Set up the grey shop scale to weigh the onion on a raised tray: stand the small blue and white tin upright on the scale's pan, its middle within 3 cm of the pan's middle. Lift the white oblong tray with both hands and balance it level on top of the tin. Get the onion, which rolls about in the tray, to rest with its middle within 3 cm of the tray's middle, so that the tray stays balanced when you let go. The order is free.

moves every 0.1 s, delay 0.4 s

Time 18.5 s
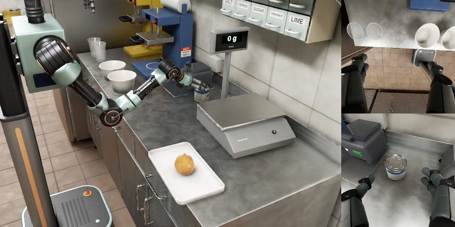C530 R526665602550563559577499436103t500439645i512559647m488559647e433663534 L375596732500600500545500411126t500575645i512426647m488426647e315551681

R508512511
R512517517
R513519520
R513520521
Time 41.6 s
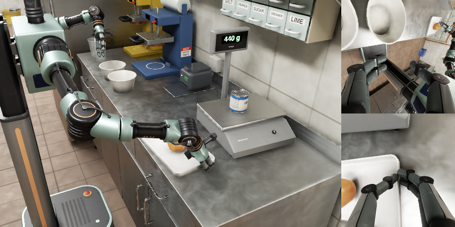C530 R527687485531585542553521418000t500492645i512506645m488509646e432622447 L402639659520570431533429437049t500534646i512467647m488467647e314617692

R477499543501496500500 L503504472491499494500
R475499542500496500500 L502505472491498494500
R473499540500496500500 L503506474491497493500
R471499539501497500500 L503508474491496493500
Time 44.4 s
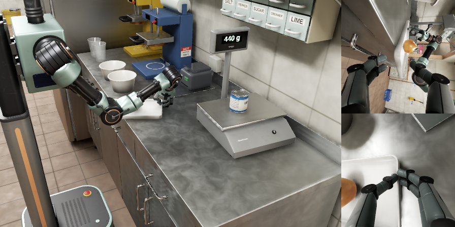C530 R484686603477585548597522507000t500492645i512506645m488508646e431662540 L400687614589524460520403486049t500534646i512467647m488467647e276646618

hold
hold
hold
hold
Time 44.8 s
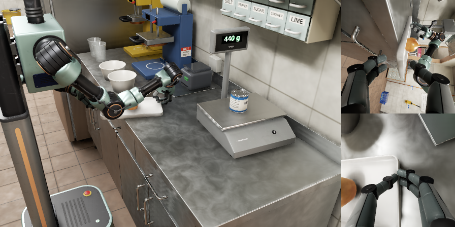C530 R482686608473585545596522516000t500492645i512506645m488508646e432659545 L399689611590524463521403490049t500534646i512467647m488467647e276646611

hold
R500499498
hold
hold
hold
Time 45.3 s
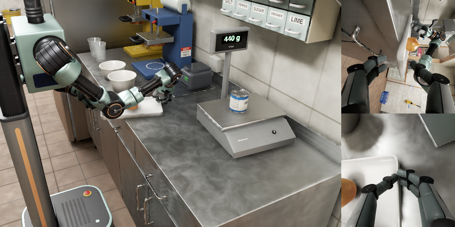C530 R482686608473585545596522516000t500492645i512506645m488508646e432660544 L399689611590524462521403490049t500534646i512467647m488467647e276646612

Rt500513493i500491496m500489495
Rt500499500i500499500m500499500
Rt500498500i500501500m500501500
Rt500498500i500503500m500503500
Rt500497500i500504500m500504500
Rt500492500i500509500m500508500
Rt500490500i500511501m500509500
Rt500493500m500507500
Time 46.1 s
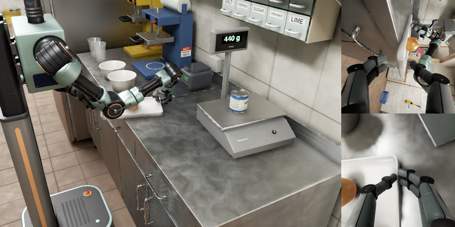C530 R483686608473585545596522516003t500489645i512508646m488510646e432659544 L399688611590524462521403490049t500534646i512467647m488467647e276646612

Rt500496500m500506501
Rm500505501
R500494497501500498500m500505501 L503501498
R500486493501500495500 L509502497499501499500
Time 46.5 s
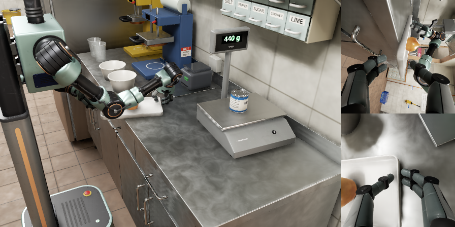C530 R482686608473585545596522516020t500480645i512518646m488517646e432659544 L399688611590524462521403490049t500534646i512467647m488467647e276646612

R500483484502500491500m500501501 L514503495499501498500
R501487474503500488500m500499500 L516504494499501498500
R502494466503500487500m500498500 L516504493499501499500
R503499462503501486500 L516503493500501499500
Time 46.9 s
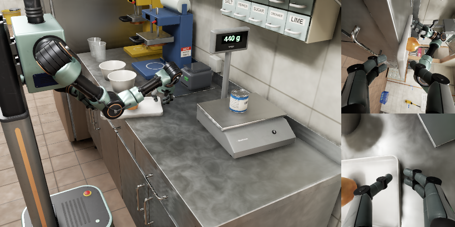C530 R483684607476586546597519516024t500479646i512520646m488521647e431660544 L401689611590523462521403491049t500534646i512467647m488467647e278648609

R503503465503501487500 L515503493
R502508470502500489500 L513503494
R501512480501500492500 L509502495
R500514488501500495500
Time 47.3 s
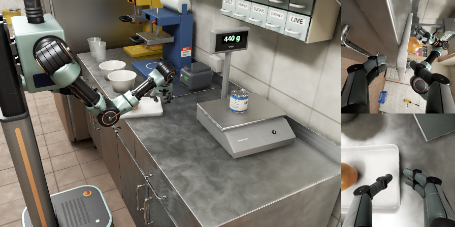C530 R484681594492587550599500516024t500479646i512520646m488521647e426667533 L408691609590520460518402492049t500534646i512467647m488467647e286654601

R499510495
R499505498
L499499500
hold
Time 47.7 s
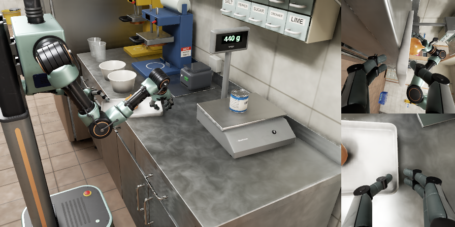C530 R485685585503585552598487515024t500479646i512520646m488520647e421671522 L413692606590520460518402491049t500534646i512467647m488467647e292657596

hold
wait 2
L500500500
hold
Rt500499501
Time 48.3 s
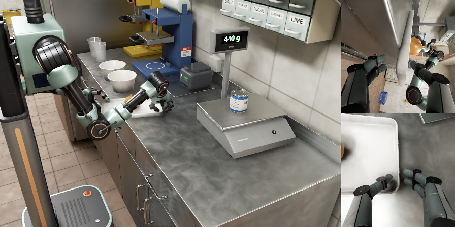C530 R485686585503585552598487515023t500479646i512520646m488520647e420672521 L412692607590520460518402491049t500534646i512467647m488467647e292657596

L500499500
hold
Rt500503500i500496500m500496500 Lt500496500i500504500m500504500
Rt500505500i500495500m500495500 Lt500495500i500505500m500505500
Rt500505500m500495500 Lt500495500i500505500m500505500
Rt500505500i500495500m500495500 Lt500494500i500505500m500505500
R499501500t500505500i500495500m500495500 Lt500494500i500505500m500505500
Rt500505500i500495500m500495500 Lt500494500i500505500m500505500
Rt500505500i500495500m500495500 Lt500494500i500505500m500505500
Rt500505500i500495500m500495500 Lt500494500i500505500m500505500
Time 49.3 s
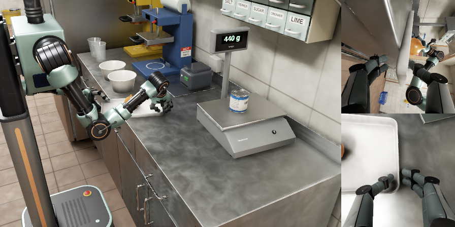C530 R485687585503585552598487515014t500484645i512515647m488516647e420672521 L413692607590520460518402491040t500530646i512472647m488472647e292657596

Rt500504500i500499500m500494500 Lt500494500i500505500m500505500
Rt500501500i500499499m500497499 Lt500494500i500505500m500505500
Rt500509495i500491496m500493496 Lt500494500i500505500m500505500
Rt500518489i500483492m500485492 Lt500494500i500505500m500505500
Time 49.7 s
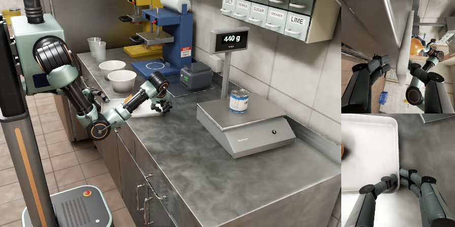C530 R485687584504585552598487515003t500490645i512511647m488510647e420672521 L413692607590520460518402491027t500522646i512478647m488478647e292657596

Rt500525484i500478489m500480489 Lt500494500i500505500m500505500
Rt500519489i500483492m500485492 Lt500495500i500506500m500506500
Rt500516492i500485494m500487494 Lt500494500i500506500m500506500
Lt500500499i500506500m500506500
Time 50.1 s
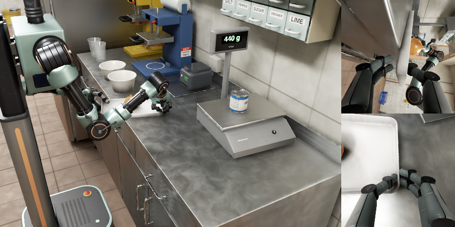C530 R485687585504585552598487515000t500492645i512509646m488508646e420672521 L413692607590520460518402491015t500515646i512483647m488483647e292657596

Li500506500m500506500
Lt500501499i500506500m500506500
Lt500487495i500507496m500507496
Lt500477490i500513493m500513493
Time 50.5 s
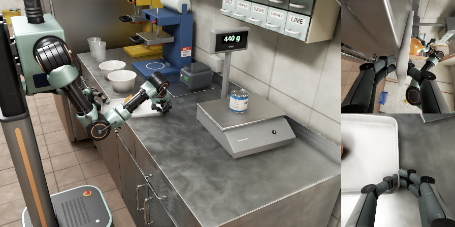C530 R485687585504585552598487515000t500493644i512509646m488507646e420672521 L413692607590520460518402491004t500510646i512489647m488489647e292657596

Lt500470484i500518489m500518489
Lt500473484
Li500520489m500519489
hold
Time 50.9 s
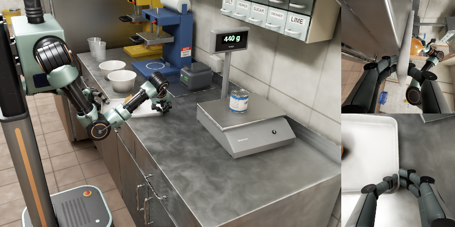C530 R485687585503585552598487515000t500492644i512509646m488507646e420672521 L413692607590520460518402491000t500510645i512494647m488494647e292657596

Lt500474485
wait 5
R500493497 L500494499500501500500
R501486494500501500500 L501487497
R504478490500503499500t500518490i500484492 L505479495500502500500
R506473487500503499500t500520488i500482491m500485492 L508473494500503500500
R510467485500504500500t500523486i500481490m500483491 L512468496500504500500
R513465484500505500500t500524486i500480490m500482491 L517466498500505500500
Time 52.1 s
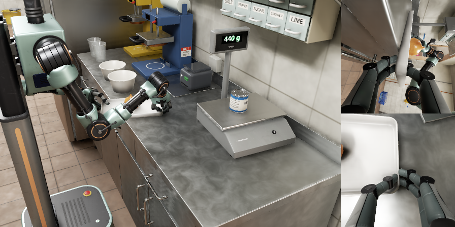C530 R485686584503585552598487515000t500492645i512509646m488507646e421671520 L413690606589520460518402491000t500507645i512493646m488492646e292657595

R517465485500506500500 L521465500500506500500
R519466485500506500500 L524466502500507500500
R520468486500507500500 L527469504500507500500
R521470487500508500500 L529471506500508500500
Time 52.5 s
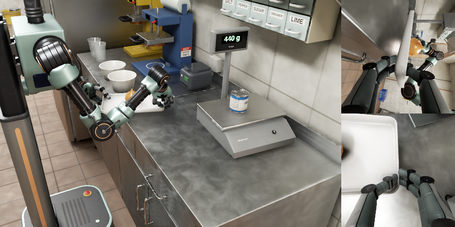C530 R489674579507585552599487510000t500492644i512508646m488507646e430668515 L418679604587520456518402490000t500507645i512493647m488492646e299660592

R523472487500508500500 L532472508500509500500
R523476487500509499500 L533476509500509500500
R523477486500510499500 L535477510500510500500
R522479485500510500500 L535479510500510500500
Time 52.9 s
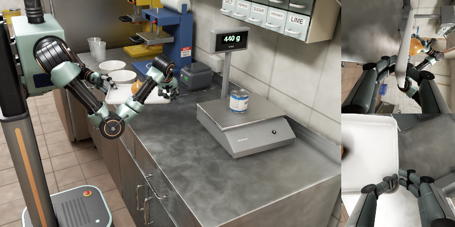C530 R497661573511585551599487500000t500493644i512508646m488507646e441661510 L429666605583520448517402489000t500507645i512493647m488492646e316670597

R522481484500510500500 L536481509500510500500
R522483483499511499500 L538484508500511500500
R522485482499511499500 L539485506500511499500
R521487481500511500500 L539487505501510499500
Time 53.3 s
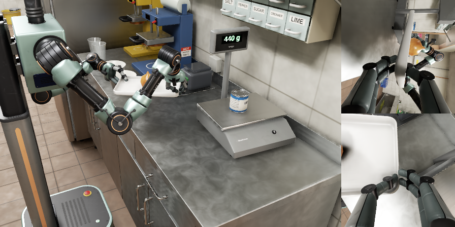C530 R507652567518585549598487487000t500492644i512508646m488507646e448654506 L443656608575521437516402487000t500507645i512493647m488492646e339676610

R521487479500511499500 L539487502501510500500
R521488478500510499500 L540487500500510500500
R522490477500510499500 L540489497500510500500
R522491477499509500500 L539490495500509500500
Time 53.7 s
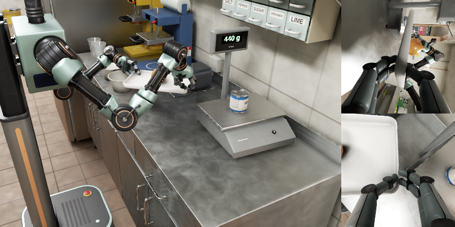C530 R516645561525586545595487473000t500492644i512508646m488507646e453649503 L460650611564520426513402485000t500507645i512493647m488492646e362673620

R523491476499508500500 L539490492500508500500
R525491476500507499500 L539491491500507500500
R526492476500506499500 L537492488501505499500
R527492476499505499500 L536492486501504499500t500476486m500521489
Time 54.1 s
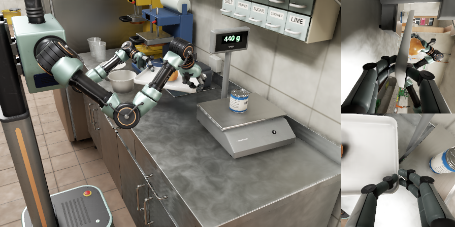C530 R526642552531585542590487459000t500492644i512508646m488507646e456644498 L477646609553521418511402483000t500507645i512493646m488492646e382664625

R529492476499504499500 L536492484500503500500
R531493476499503500500 L536493484500502500500
R534494477 L535495482
R536495479500500499500 L533496481500498500500
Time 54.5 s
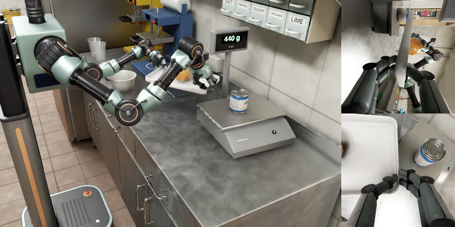C530 R537639542535585539586487451000t500492644i512508646m488507646e460638495 L493643604545521413509402481000t500507645i512493646m488492646e397651627

R536498481500498499500 L529498482500496500500
R533500485499497499500 L524500484501496499500
R529502489499496499500 L519504487501495499500
R523505494499496499500 L513507491500495500500
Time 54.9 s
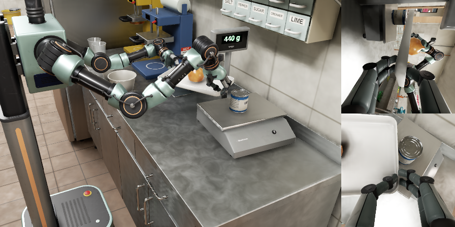C530 R551637533535586537585488448000t500492644i512508646m488507646e465628498 L509641596542521412509402481000t500507645i512493646m488492646e409636627

R514508497499497499500 L506509495500496500500
R507509498499498498500 L501509499
R502506499 L498506501
L497501502500499500500
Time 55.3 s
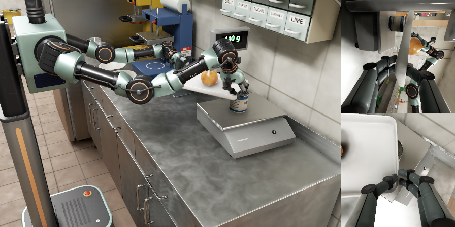C530 R565638528533585540587488453000t500492645i512508646m488506646e471615503 L520642588547521414509402481000t500507645i512493646m488492646e413627626

hold
hold
R498498500500500500500
hold
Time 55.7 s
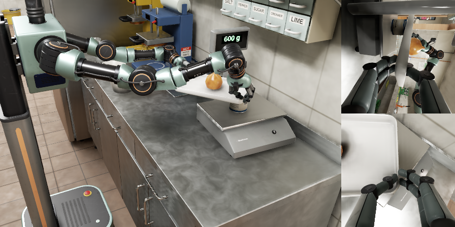C530 R568641527533585540588487455000t500492645i512508646m488506646e471612504 L522645587549521415510402482000t500507645i512493646m488492647e414625626

hold
R497499500
hold
R497497500500500500500
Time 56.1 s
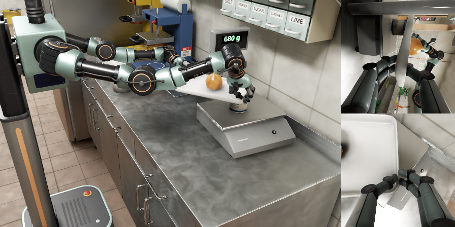C530 R568641527533585541588487455000t500492645i512508646m488507646e471612504 L522645587549521415510402482000t500507645i512493646m488492647e414625625

hold
hold
hold
R497499500t500519490i500485493m500487494
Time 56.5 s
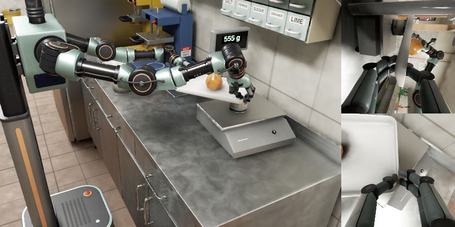C530 R568641527533585541588487455000t500492645i512508646m488507646e471612504 L522645587549521415510402482000t500507645i512493646m488492647e414626625

Rt500507497i500495498m500495498
Rt500499500i500501500m500501500
Rt500498500i500502500m500502500
Rt500497500i500503500m500503500
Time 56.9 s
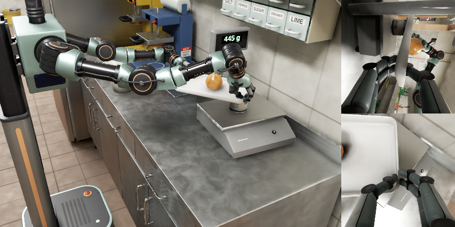C530 R568641527533585541588487455000t500492645i512508646m488507646e471612504 L522645587549521415510402482000t500507645i512493646m488492647e414626625

Rt500497499i500504500m500504500
Rt500490499i500510500m500511500
Rt500489499
Rt500492500
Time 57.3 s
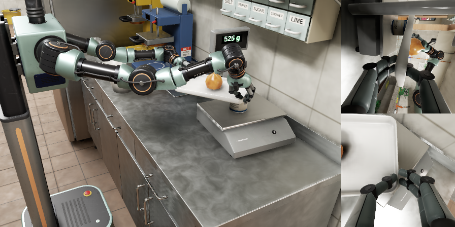C530 R568641527533585541588487455003t500489646i512509646m488508646e471612504 L522646587549521415510402482000t500507645i512493646m488492647e414626626

Rt500498500
R497497501t500501501m500502500 Lm500522488
R497487501499500500500
R497477501498499499500
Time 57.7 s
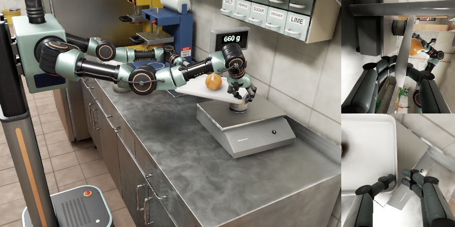C530 R568641527533585541588487455021t500479645i512518646m488517646e471612504 L522646587549521415510402482000t500507645i512493646m488492647e414626626

R492471505496490495500
R485472510492481491500
R482476512490475488500
R481478513488472485500
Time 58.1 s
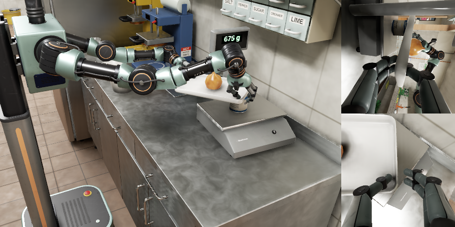C530 R568638527533585540588487455024t500479645i512520646m488520646e472609505 L522646587549521415510402482000t500507645i512493646m488492647e414626626

R480480512488471484500
R479482511488472484500
R479483510487472484500
R478483510487473483500
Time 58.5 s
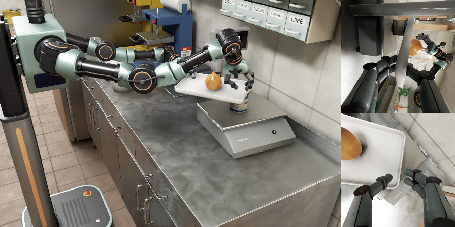C530 R563627531534585539594470484023t500479646i512520646m488520646e471613505 L522646587549521415510402482000t500507645i512493646m488492647e414626626

R478484511486473483500
R477486510486473483500
R476488511485473483500
R475490511485474483500
